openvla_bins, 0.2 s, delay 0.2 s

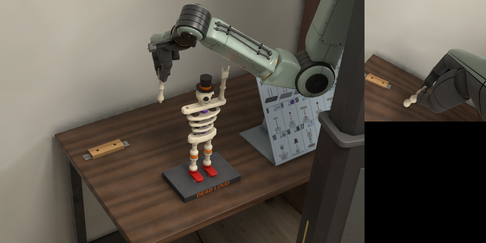R -54 -130 1629, -6 76 65, -39 -62 68, 0, tips 20 46 149, 23 68 150, 8 54 76, -13 52 67. Base. Camera 1216, 3 -80 -60

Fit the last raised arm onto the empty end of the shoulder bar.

148 130 111 129 124 125 0 128 128 128 128 128 128 128 128 128 128 128 128 128 128 128
